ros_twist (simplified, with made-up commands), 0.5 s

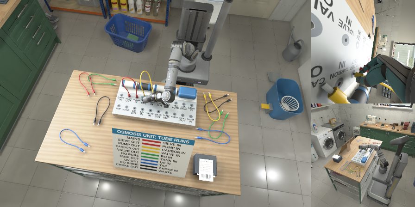R 467 -263 68, -60 -36 -72, 51 -86 1, 2, tips 12 29 105, 13 49 106, 6 38 53. Base. Camera 1065 -116 1191, -45 -5 -89, -16 99 2

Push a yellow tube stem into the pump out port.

twist: {linear: {x: -0.001, y: 0.002, z: -0.022}, angular: {x: 0.00, y: 0.00, z: 0.00}}
gripper: {position: 0.000}
thumb: {thumb_x: -0.002, thumb_y: 0.013, thumb_z: -0.007}
index: {index_x: 0.004, index_y: -0.013, index_z: -0.012}
middle: {middle_x: 0.000, middle_y: 0.000, middle_z: 0.000}
cmd_vel: {linear: {x: 0.000, y: 0.000}, angular: {z: 0.000}}
